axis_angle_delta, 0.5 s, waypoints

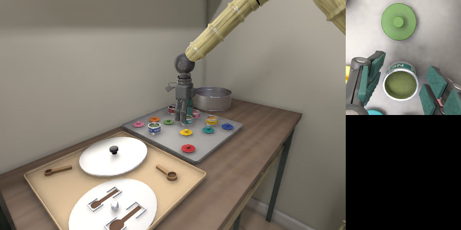R 802 -237 48, 0 0 -100, -10 -99 0, 64. Base. Camera 547 554 408, 34 -85 -40, -93 -36 -1

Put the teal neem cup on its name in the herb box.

position: 0.0 0.0 0.0; rotation: 0.62 -0.06 0.78 0.5; gripper: 2.4
base: 0.0 0.0 0.0
